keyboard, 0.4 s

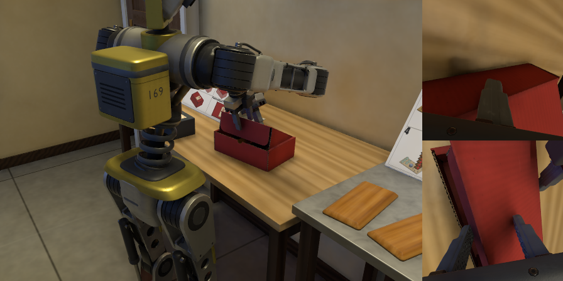R 113 524 1292, 22 95 22, 66 -31 69, 56. L 188 589 1399, 36 82 -45, 51 -57 -65, 0. Base. Camera 1461, -1 42 91, 100 1 0

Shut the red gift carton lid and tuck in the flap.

R> a7 f22 s8 z3
